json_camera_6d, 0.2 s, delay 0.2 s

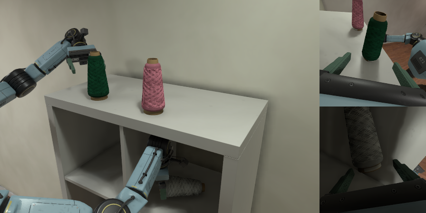R 10 296 980, 5 80 60, 7 60 -80, 102. L -283 -154 1020, 44 71 -56, -88 20 -44, 110. Camera 701, 0 -93 -37
{"right": {"position": [0.010, 0.296, 0.980], "rotation": [0.996, -0.084, 0.025, 0.071, 0.600, -0.797], "gripper": 0.102}, "left": {"position": [-0.283, -0.154, 1.020], "rotation": [0.197, -0.679, -0.707, -0.876, 0.202, -0.438], "gripper": 0.110}}

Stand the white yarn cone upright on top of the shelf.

{"right": {"position": [0.013, 0.295, 0.983], "rotation": [0.997, -0.070, 0.030, 0.066, 0.590, -0.805], "gripper": 0.102}, "left": {"position": [-0.283, -0.154, 1.020], "rotation": [0.197, -0.679, -0.707, -0.876, 0.201, -0.438], "gripper": 0.110}}
